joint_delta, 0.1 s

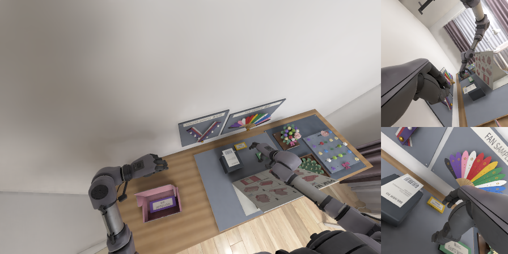R joints -38 53 106 27 -28 28, 325 -495 926, 0 0 -100, 100 0 0, 75, tips 15 2 125, 25 92 126, 5 92 125, -11 40 66, -27 38 59. L joints 1 5 126 81 -94 -50, 373 52 1133, 0 -62 -79, -7 79 -62, 0, tips 15 -43 122, 21 -53 126, 5 -49 125, -12 -41 60, -27 -39 55. Torso joints 787. Base. Camera 222 -21 1722, 46 -15 -87, -32 -95 0

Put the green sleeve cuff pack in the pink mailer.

R507516458558532455499t500501500i500500500m500500500r500500500l500500500 L500499500499500500500t499499501i500503499m500501499r500500500l500501499 B500500500
